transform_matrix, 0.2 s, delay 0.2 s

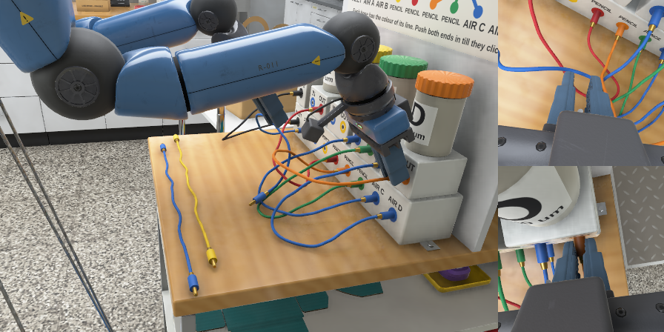R 666 -213 126, 50 0 -87, 0 -100 0, 11. L 546 4 141, 54 2 -84, 23 -96 13, 17. Base. Camera 286 -693 415, 26 85 -46, 96 -27 5
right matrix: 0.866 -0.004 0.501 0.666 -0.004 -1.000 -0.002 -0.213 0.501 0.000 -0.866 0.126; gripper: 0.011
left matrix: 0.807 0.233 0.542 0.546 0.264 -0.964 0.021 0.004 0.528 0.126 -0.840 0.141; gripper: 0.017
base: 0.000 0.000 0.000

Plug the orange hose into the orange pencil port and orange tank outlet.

right matrix: 0.848 -0.004 0.531 0.667 -0.003 -1.000 -0.003 -0.213 0.531 0.001 -0.848 0.128; gripper: 0.026
left matrix: 0.809 0.234 0.539 0.549 0.264 -0.964 0.021 0.004 0.525 0.125 -0.842 0.139
base: 0.001 0.000 0.001
